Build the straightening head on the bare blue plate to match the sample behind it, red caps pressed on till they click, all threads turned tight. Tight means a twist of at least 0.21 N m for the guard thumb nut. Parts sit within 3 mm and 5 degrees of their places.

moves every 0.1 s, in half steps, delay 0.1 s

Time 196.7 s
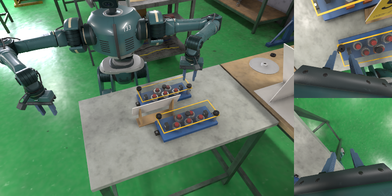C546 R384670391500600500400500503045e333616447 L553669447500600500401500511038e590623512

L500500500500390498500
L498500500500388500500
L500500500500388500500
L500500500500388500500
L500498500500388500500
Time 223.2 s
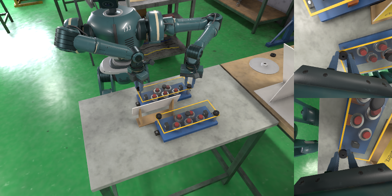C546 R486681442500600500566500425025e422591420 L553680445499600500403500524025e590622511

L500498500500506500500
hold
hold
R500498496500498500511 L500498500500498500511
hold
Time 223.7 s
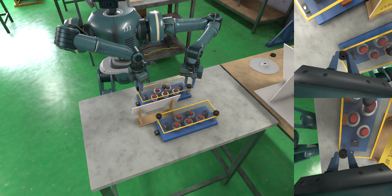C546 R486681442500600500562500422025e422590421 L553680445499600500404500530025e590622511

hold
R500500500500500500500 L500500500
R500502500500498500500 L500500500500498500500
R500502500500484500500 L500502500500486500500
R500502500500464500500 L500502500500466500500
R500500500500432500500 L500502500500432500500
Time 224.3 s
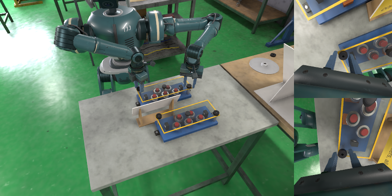C546 R486681442500600500566500424036e422591420 L553680445500600500403500525036e590622511

R500500500500404500500 L500500500500402498500
R500500500500388500500 L500500500500388498500
R500500500498386500500 L500500500498386500500
R500500500498386500500 L500500500498386500500
R500500502500384500500 L500500500498386500500
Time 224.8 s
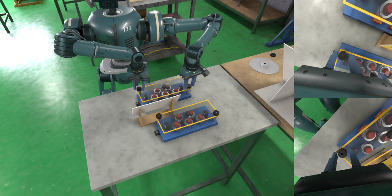C546 R486681442500600500600500506036e420598417 L553680445500600500422500438036e590622511

R500500500500384500500 L500500500500384500500
R500500500500386500500e496516494 L500500500500384500500
R500500500500384500500 L500500500498384498500
R500500500500384500500 L500500500498384498500
R500500500500384500500 L500500500498386500500
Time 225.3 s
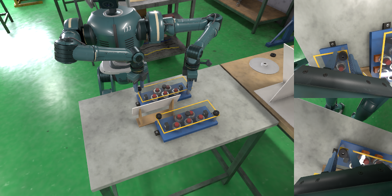C546 R486681442500600500545500589036e419603415 L553680445500600499513499401036e590622511

R500502500500384500500 L500500500500386500500
R500500500500386500500 L500500500500384500500
R500500500500384500500e496508496 L500500500498384498500
R500500500500384500500 L500500500498384498500
R500500500500384500500 L500500500498384500500
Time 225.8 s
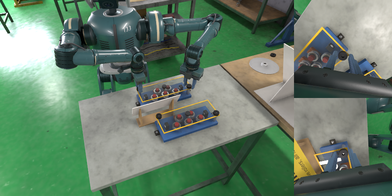C546 R486681442500600500456500590036e418607413 L553680445500600500587500451036e590622511

R500500500500386500500 L500500500500386500500
R500500500500386500500 L500500500500386500500
R500500500500386500500 L500500500498386498500
R500500500500384500500 L500500500498384498500
R500500500500384500500e502506500 L500500500500384500500
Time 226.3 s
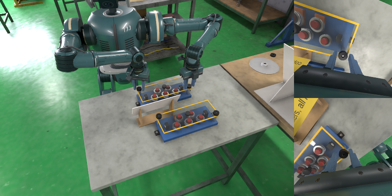C546 R486681442500600500400500499036e418611412 L553680445500600500582500558036e590622511

R500500500500384500500 L500500500500384500500
R500500500500384500500 L500500500500384498500
R500500500500386500500 L500500500498386498500
R500500500500384500500 L500500500498386500500
R500500500500392500500 L500500500498392500500
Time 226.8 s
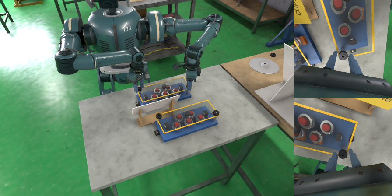C546 R486681442500600500450500414036e417613412 L553680445500600500492500600036e590622511

R500500500500430500500 L500500500500430500500
L500500500500472500500
hold
R500500500500500500483 L500500500500500500483
hold
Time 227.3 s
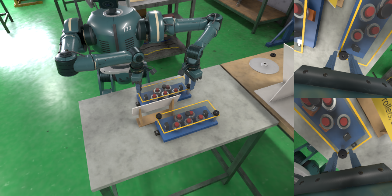C546 R486681442500600500489500401036e417614412 L553680445500600500453500588034e590622511

hold
R500500498
R500500498498508500500 L500500500500508500500
R500500498498544500500e502488502 L500500500500544500500
R500500498498582500490 L500500500500584500490
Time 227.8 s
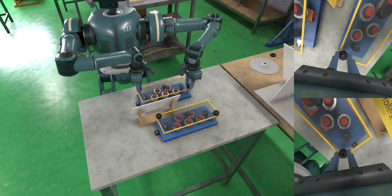C546 R486681442500600500488500401025e417614412 L553680445500600500454500589025e590622511

R500500498500604500500 L500500500502604500500
R500500498500608500500 L500500500502608500500
R500500498500608502500 L500500500502608500500
R500500498500608502500 L500500500502610500500
R500500500500608500500 L500500500502610500500
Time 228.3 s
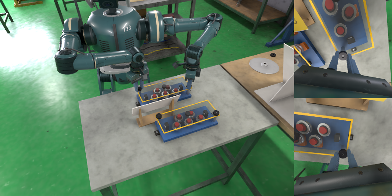C546 R486681442500600500412500452025e418612412 L553680445500600499546500589025e590622511

R500500500500608500500 L500500500504610500500
R500500500500608500500 L500500500504610500500
R502500500500608500500e504484504 L500500500504610500500
R502500500500610500500 L500500500502610500500
R502500500500608502500 L500500500502608500500
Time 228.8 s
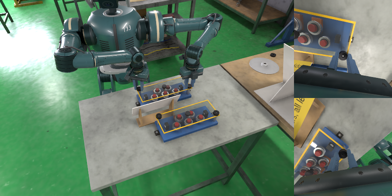C546 R485681442500600500411500545025e418608413 L553680445500600500599500511025e590622511

R502500500500608502500 L500498500502610500500
R502500498500608500500 L502498500502610500500
R502500498500608500500 L502498500502610500500
R502500498500608500500 L502498500502608500500
R502500498500608500500e504480506 L502498500502608500500
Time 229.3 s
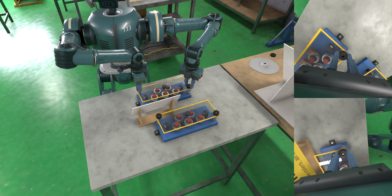C546 R485681442500600500486500599025e419605414 L553680445500600499564499423025e590621511

R504500498500608500500 L502498500502608500500
R504500498500610500500 L502498500504610500500
R504500498500608500500 L502498500504610500500
R502500496500608500500 L502498500504610500500
R502500496500608500500 L502498500502610500500
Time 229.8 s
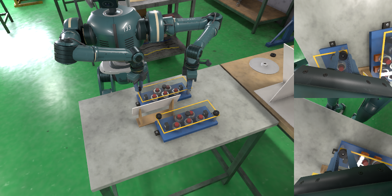C546 R485681442500600500567500574025e419602415 L553680445500600499482499402025e590621511

R502500496500610500500 L502498500502610500500
R502500496500608500500 L502498500504610500500
R502500496500608500500 L502498500504610500500
R502498496500604500500 L502498500502604500500
R502498496500568500500 L502498500500568500500
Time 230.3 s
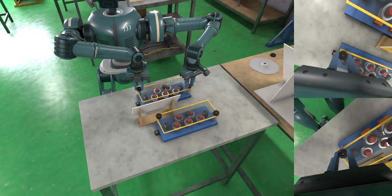C546 R485681442500600500599500488025e421597417 L553680445499600500409499459025e590621511

R502498496498530500500
L500498500502510498500
hold
hold
R502498498500504500512 L500498502500504500512
